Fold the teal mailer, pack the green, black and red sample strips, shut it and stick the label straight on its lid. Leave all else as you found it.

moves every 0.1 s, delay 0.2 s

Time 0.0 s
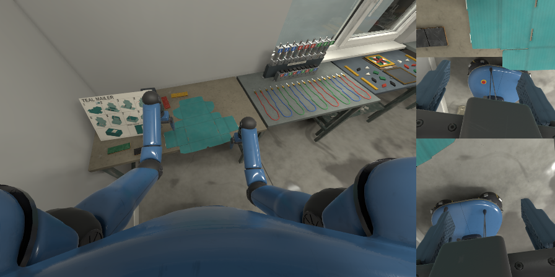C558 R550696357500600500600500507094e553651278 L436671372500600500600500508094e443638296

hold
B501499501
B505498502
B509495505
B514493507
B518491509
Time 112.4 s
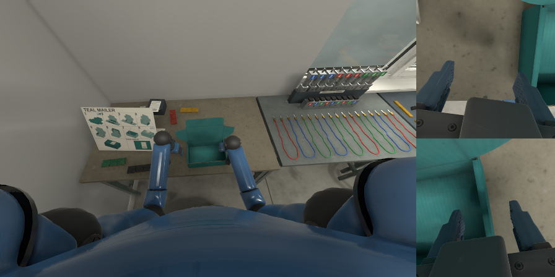C558 R528697354497594533599500510064e552655259 L448694343501599516599501485084e447654256

R541495500 L454506497499518502500
R547497502 L454505496499517502500
R548498502 L454505496498517503500
R547498502 L453506497498518503500
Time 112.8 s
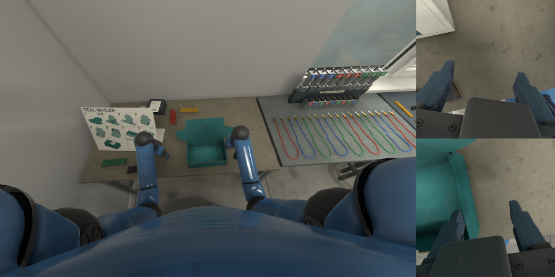C558 R539691352498598519599500510064e553654264 L427697341503599513591502459084e443654257

R544499502 L453507497498518502500
R527499502 L453506497498517502500
L453505497498517502500
L453505496498518502500
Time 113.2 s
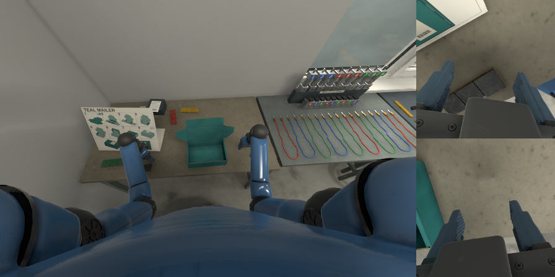C558 R560690353497598519599500510064e555654265 L406700340504599509577503436084e437652263

L453506496499518502500
L454506497499518502500
L454505497498517502500
L453505497498517503500
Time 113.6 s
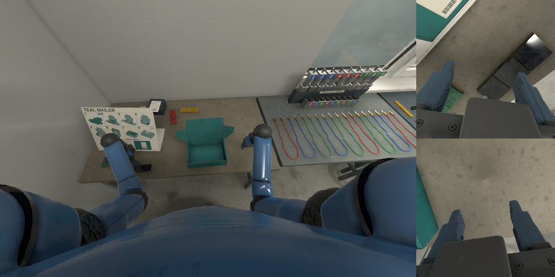C558 R562690353498598519599500510064e556654265 L382703338504600505554502416084e426648271

L453506497498518503500
L454506496498517502500
L457507496499516502500
L467513497499513502500
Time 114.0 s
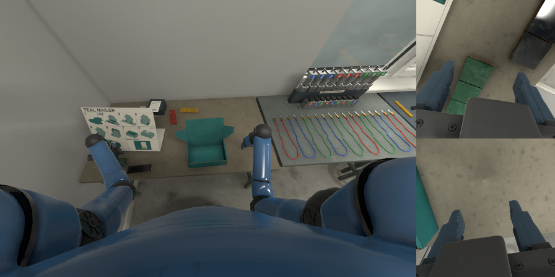C558 R562690353498598519599500510064e556654265 L364705337502600502532501405084e416643276

L478518498499508501500
L490512500500504501500
L498503500
L501500500
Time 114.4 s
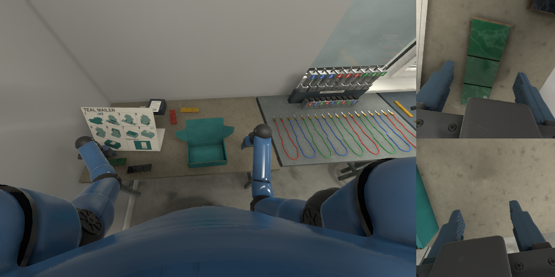C558 R562690353498598519599500510064e556654265 L349711335501600500514499401084e406635282

hold
L500501500500499500460
R500500500 L498508501500499500460
L497515502500499500460
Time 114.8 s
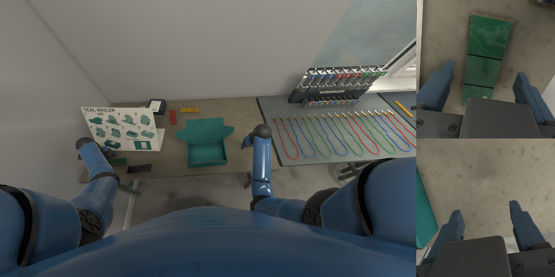C558 R562690353498598519599500510064e556654265 L348712335500600500512500401084e405635282

L499511501
hold
L500500500500500500460
L500499500500500500460
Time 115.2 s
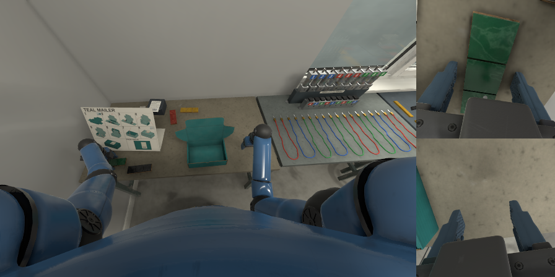C558 R562690353498598519599500510064e556654265 L348716336500600500514500401069e403632284

L500499500500500500490
L500500500500500500490
L500500500500500500490
L500499500
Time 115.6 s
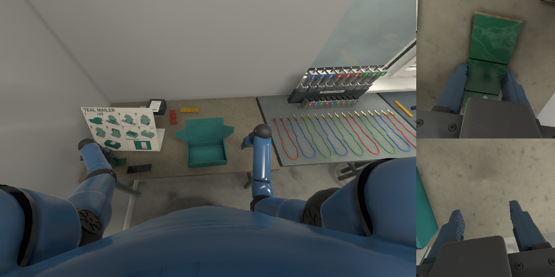C558 R562690353498598519599500510064e556654265 L348716336500600500514500401049e403632284

L500496500
L501490500
L507480500
L515472501
L530477501
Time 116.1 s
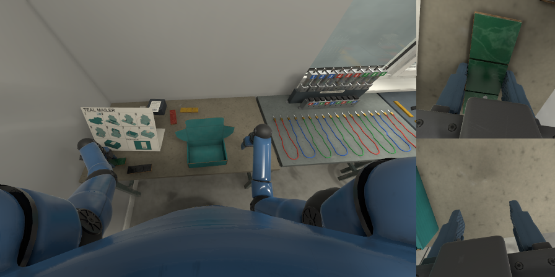C558 R562690353498598519599500510064e556654265 L348715336500600500514500401049e404633283

L544486502
L551491503500501500500
L551492503
L551492502
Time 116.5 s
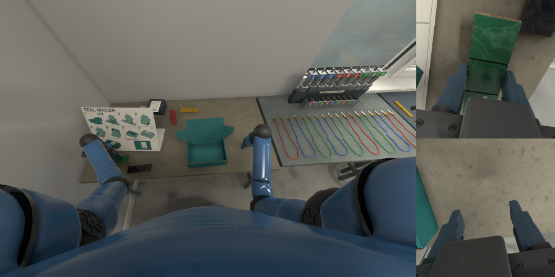C558 R562690353498598519599500510064e556654265 L360705337500600500514500401049e415641278

L551492502
L551492503
L550492503
L550492503500501499500
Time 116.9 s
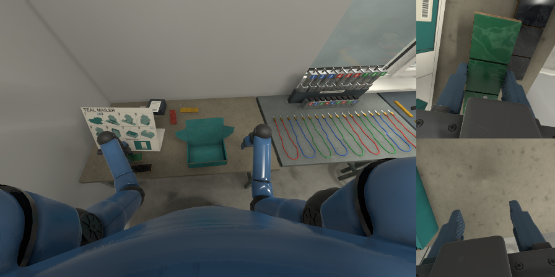C558 R562690353498598519599500510064e556654265 L386701338499600500513500401049e430649270

L551492503
L551492503
L550491503
L550491503
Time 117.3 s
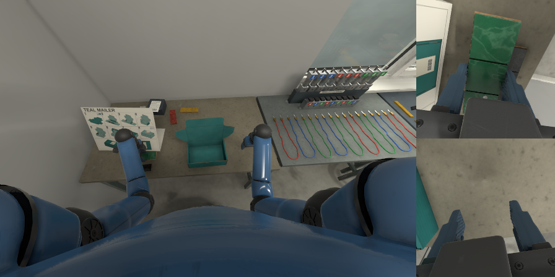C558 R562690353498598519599500510064e556654265 L405698340500600500512500401049e437651267

L550491503
L550492503
L550492503500501499500
L551492503
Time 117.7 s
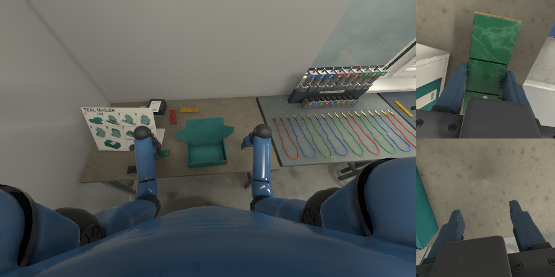C558 R562690353498598519599500510064e556654265 L428694341500600500512500401049e443653264

L551492504
L550494505
L550497506
L551499506
